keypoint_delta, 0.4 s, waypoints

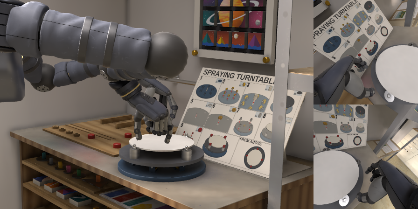R -6 340 1333, -1 97 23, 98 6 -21, 41, tips 15 9 124, 15 85 125, 6 43 74, -10 40 66, -21 39 60. L 7 336 1564, -5 98 -18, -98 -8 -18, 60, tips 15 -9 125, 24 -84 125, 6 -85 125, -10 -40 66, -21 -39 60. Base. Camera 461, 0 18 98, 100 -1 0

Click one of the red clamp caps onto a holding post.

R505473477509503486489499501t500504500i500497500m500500501r500500501l500500501 L457501518520502503488499510t500492500i500509500m500509500r500500500l500500500 B500500500
